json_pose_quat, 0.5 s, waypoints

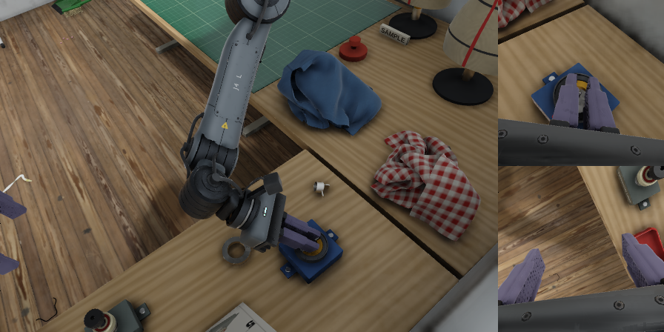R 535 -8 955, -1 23 -97, 95 31 7, 94. L 515 470 840, 20 82 -54, 97 -24 0, 13. Base. Camera 772 414 1408, -60 -7 -79, 1 100 -10
{"right": {"position": [0.535, -0.008, 0.955], "rotation": [0.071, -0.578, -0.807, -0.092], "gripper": 0.094}, "left": {"position": [0.515, 0.470, 0.840], "rotation": [0.296, -0.690, -0.543, -0.376], "gripper": 0.013}, "base": [0.000, 0.000, 0.000]}

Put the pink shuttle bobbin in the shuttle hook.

{"left": {"position": [0.494, 0.459, 0.856], "rotation": [0.258, -0.740, -0.480, -0.394], "gripper": 0.023}}
